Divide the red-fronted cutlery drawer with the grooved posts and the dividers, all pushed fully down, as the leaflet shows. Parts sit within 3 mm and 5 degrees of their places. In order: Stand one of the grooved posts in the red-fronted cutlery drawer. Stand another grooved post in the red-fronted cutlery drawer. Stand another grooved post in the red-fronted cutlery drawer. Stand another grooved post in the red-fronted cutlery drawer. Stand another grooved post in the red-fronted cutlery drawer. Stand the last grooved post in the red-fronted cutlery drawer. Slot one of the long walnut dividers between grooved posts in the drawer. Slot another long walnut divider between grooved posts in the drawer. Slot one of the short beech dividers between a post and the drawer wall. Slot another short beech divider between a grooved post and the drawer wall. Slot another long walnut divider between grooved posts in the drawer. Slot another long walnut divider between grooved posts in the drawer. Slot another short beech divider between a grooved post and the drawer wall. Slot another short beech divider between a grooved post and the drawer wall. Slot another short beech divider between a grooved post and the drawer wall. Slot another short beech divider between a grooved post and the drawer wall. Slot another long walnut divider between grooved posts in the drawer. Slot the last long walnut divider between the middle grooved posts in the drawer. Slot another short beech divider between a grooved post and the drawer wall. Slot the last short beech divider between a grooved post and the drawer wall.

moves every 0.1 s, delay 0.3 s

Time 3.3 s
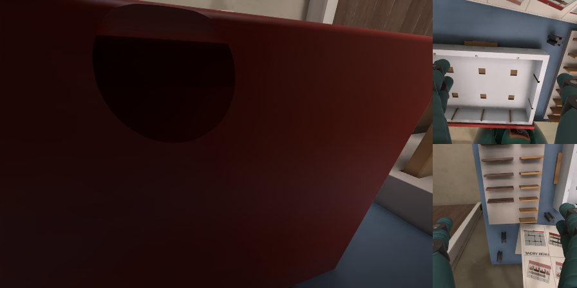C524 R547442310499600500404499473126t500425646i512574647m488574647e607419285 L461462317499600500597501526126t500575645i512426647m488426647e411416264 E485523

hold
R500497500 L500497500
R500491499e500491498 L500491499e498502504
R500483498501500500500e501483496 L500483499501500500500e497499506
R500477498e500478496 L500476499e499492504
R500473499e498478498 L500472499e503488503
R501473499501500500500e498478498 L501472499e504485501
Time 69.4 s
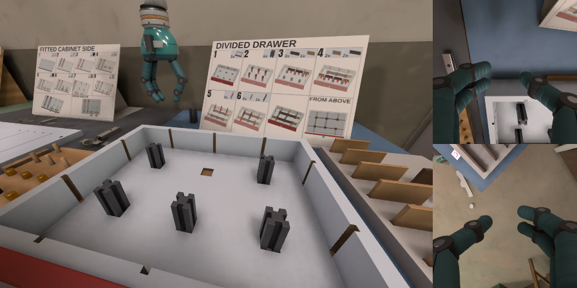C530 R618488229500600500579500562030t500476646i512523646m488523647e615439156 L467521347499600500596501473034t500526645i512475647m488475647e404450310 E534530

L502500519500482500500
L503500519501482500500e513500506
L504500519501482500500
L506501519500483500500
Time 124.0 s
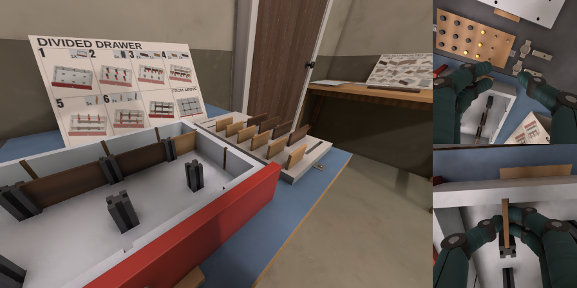C530 R442537252496600504438494578000t500492645i512509646m488509646e501457290 L387489237500600500419500559031t500525645i512477647m488477647e384439163 E470530

R500501500t500510495i500490496m500490496
Rt500500501i500499500m500499500
R500500500t500499500i500502500m500502500
Rt500498500i500503500m500503500
Rt500497499i500504500m500504500
Rt500495500i500504500m500504500
Rt500495500
R500499500
R500491500
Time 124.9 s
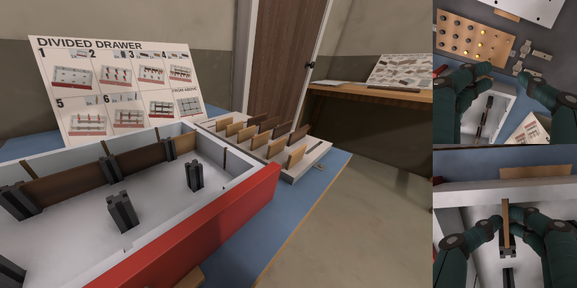C530 R442537252496600504438494578006t500489645i512512646m488512647e501457290 L387489237500600500419500559031t500525645i512477647m488477647e384439163 E470530

R502482501
R510479507e510483509
R519481513t500499500i500501500m500501500e518483516
R530485521499500499500e529487523
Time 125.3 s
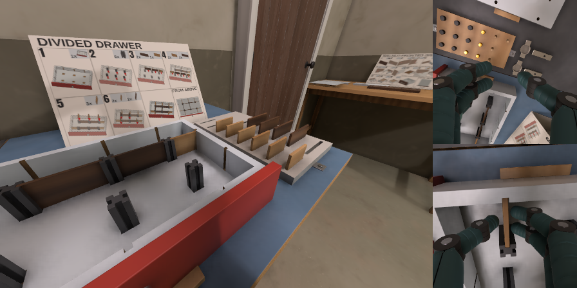C530 R442536252496600504438494578014t500484645i512515647m488515647e501457290 L387489237500600500419500559031t500525645i512477647m488477647e384439163 E470530

R538488527e538488527
R542494530e542491528
R543498530499500499500e544495527
R543498530e546496523
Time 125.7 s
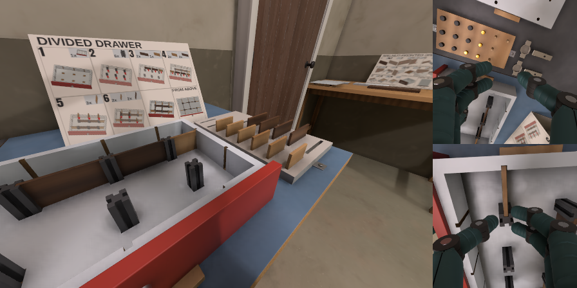C530 R450527257496600504438495578015t500483645i512516647m488516647e509450297 L387489237500600500419500559031t500525645i512477647m488477647e384438163 E470530

R542498530e548496519
R542498530e549496516
R543499530499500499500e551497513
R543499530
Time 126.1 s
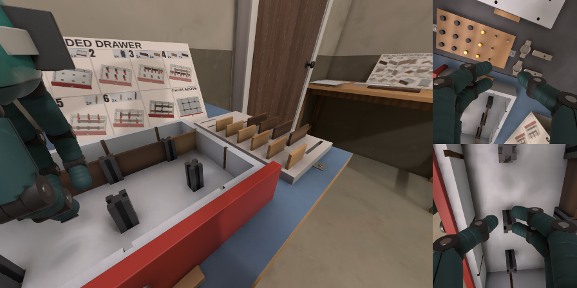C530 R466525268496600503438495578015t500483645i512516647m488516647e529447309 L386489237500600500419500559031t500525645i512477647m488477647e384438163 E470530

R543499530
R543499530500500498500
R542499530
R542499530499500499500
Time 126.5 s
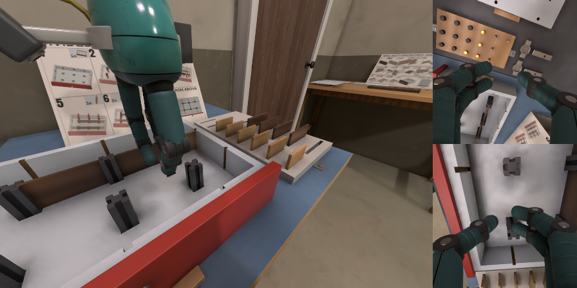C530 R487525283497600502438496578016t500483645i512516647m488516647e552445315 L386489237500600500419500559031t500525645i512477647m488477647e384438163 E470530

R542499530e552496488
R543499530
R543499530
R543500530
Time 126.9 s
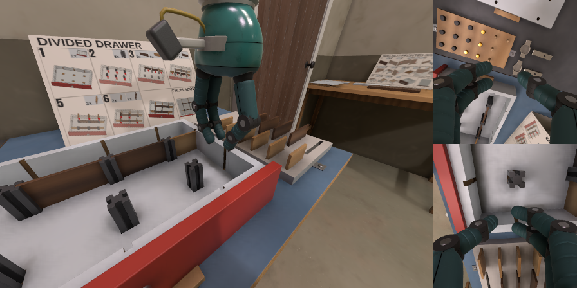C530 R507524296498600502437497578016t500483645i512516647m488516647e576445314 L386489237500600500419500559031t500525645i512477647m488477647e384438163 E470530

R542499530500500499500
R542500530
R542501530
R541504529500500499500
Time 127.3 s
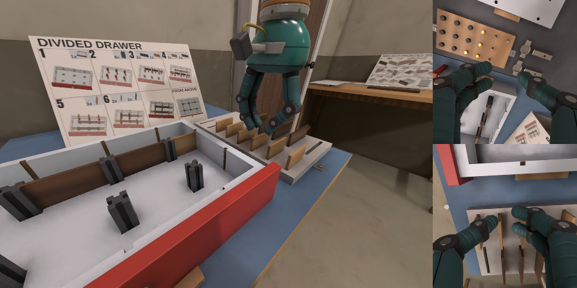C530 R526524309498600501437498578016t500483645i512516647m488516647e598445306 L387489237500600500419500559031t500525645i512477647m488477647e384439163 E470530

R539507528
R533510523499500499500
R525512517
R515513510
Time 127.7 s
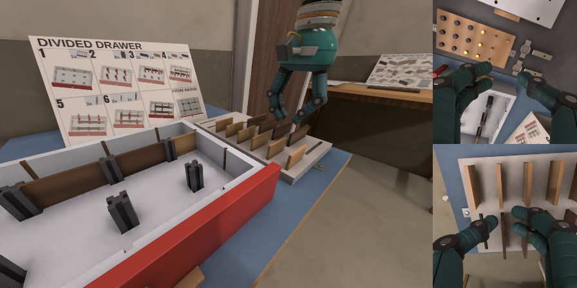C530 R544525322499600501437498578016t500483645i512516647m488516647e611445297 L387489237500600500419500559031t500525645i512477647m488477647e384439163 E470530

R507511505
R502507502
hold
hold
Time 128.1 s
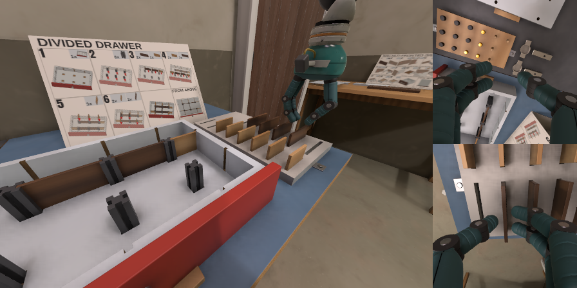C530 R556530330499600500437500578016t500483645i512516647m488516647e615446294 L387489237500600500419500559031t500525645i512477647m488477647e384439163 E470530

hold
hold
R499504499
R499509498
R499514498499500500500e494501506
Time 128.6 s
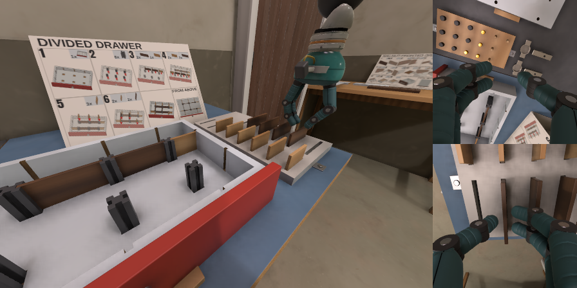C530 R556532331500600500437500578016t500483645i512516647m488516647e615447294 L387489237500600500419500559031t500525645i512477647m488477647e384439163 E470530

R499516499t500504500i500496500m500496500
R500512500t500505500i500495500m500495500
R501507500t500505500i500495500m500495500
R500503500t500505500i500495500m500495500
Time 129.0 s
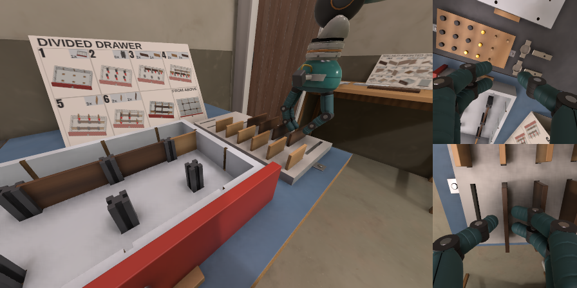C530 R556536330500600499437501578015t500483645i512516647m488516647e614447295 L386489237500600500419500559031t500525645i512477647m488477647e384438163 E470530

Rt500505500i500495500m500495500
Rt500505500i500495500m500495500
Rt500504498i500496498m500496498
R500499500t500513493i500490495m500490495
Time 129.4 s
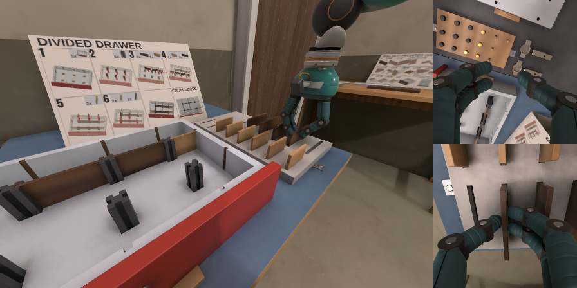C530 R556539330500600499437500578005t500489645i512511647m488511647e613448296 L387489237500600500419500559031t500525645i512477647m488477647e384439163 E470530

R500490500t500521488i500484492m500484492
R499479499t500522487i500483491m500483491
R495468496i500482491m500482491
R488462492
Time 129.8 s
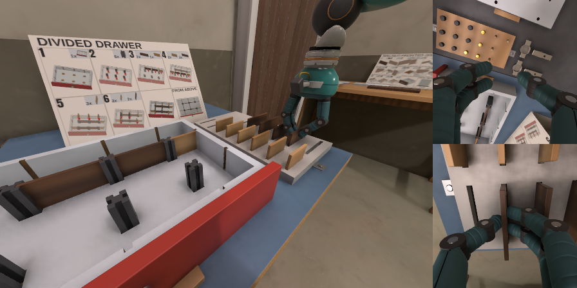C530 R556539330500600499437500578001t500490646i512509647m488509647e613448296 L386489237500600500419500559031t500525645i512477647m488477647e384439163 E470530

R476465484501500500500
R466473477
R459481473
R456488472e474493519
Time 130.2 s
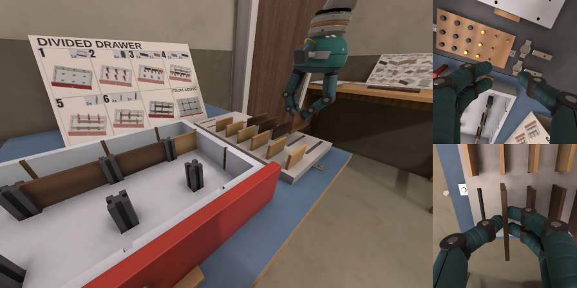C530 R552524327499600500437500578000t500491645i512508646m488508646e615445294 L387489237500600500419500559031t500525645i512477647m488477647e384438163 E470530

R455494470500500501500
R454497469
R455498469
R455499470501500500500
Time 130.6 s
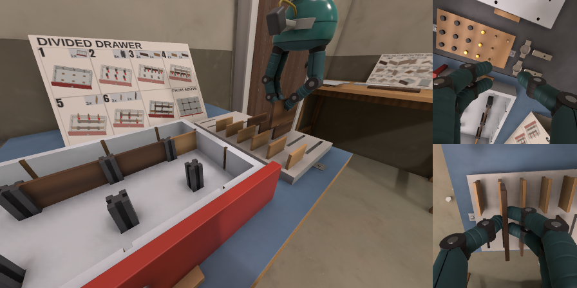C530 R536517317499600501437499578000t500491645i512508646m488508646e606442299 L386489237500600500419500559031t500525645i512477647m488477647e384438163 E470530

R455499470501500501500
R455499470e449496513
R454499470e446495509
R455499469500500501500e444496505
